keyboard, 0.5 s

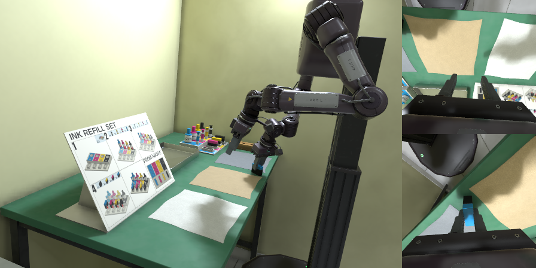R 301 464 1309, -15 95 27, -87 0 -50, 19. L 146 329 1101, -31 94 14, -40 0 -92, 55. Base. Camera 499, 2 25 97, 100 -9 0

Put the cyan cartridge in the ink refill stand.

R> a3 r23 w3 x6
